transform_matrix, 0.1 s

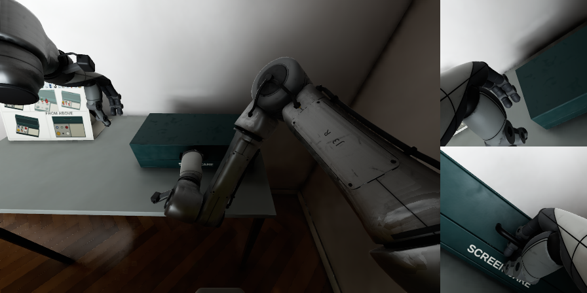R 547 102 62, 62 -2 -79, 79 -2 62, 6, tips 17 40 135, 26 64 136, 7 61 135, -11 43 71. L 533 307 282, 0 0 -100, -100 -9 0, 42, tips 14 -21 134, 26 -80 135, 7 -79 135, -11 -44 71. Base. Head 0 42. Camera 138 3 522, 74 0 -67, 0 -100 0
right matrix: 0.030 0.786 0.618 0.547 1.000 -0.023 -0.019 0.102 -0.001 0.618 -0.786 0.062; gripper: 0.006; thumb: 0.017 0.040 0.135; index: 0.026 0.064 0.136; middle: 0.007 0.061 0.135; ring: -0.011 0.043 0.071
left matrix: 0.087 -0.996 0.001 0.533 -0.996 -0.087 -0.002 0.307 0.002 0.000 -1.000 0.282; gripper: 0.042; thumb: 0.014 -0.021 0.134; index: 0.026 -0.080 0.135; middle: 0.007 -0.079 0.135; ring: -0.011 -0.044 0.071
base: 0.000 0.000 0.000
head: 0.000 0.733

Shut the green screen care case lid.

right matrix: 0.027 0.787 0.617 0.547 1.000 -0.019 -0.019 0.102 -0.003 0.617 -0.787 0.057; gripper: 0.004; index: 0.025 0.057 0.134; middle: 0.007 0.062 0.135; ring: -0.011 0.043 0.072
left matrix: 0.087 -0.996 0.000 0.533 -0.996 -0.087 -0.002 0.307 0.002 0.000 -1.000 0.282; gripper: 0.043; index: 0.026 -0.081 0.135
head: 0.000 0.730
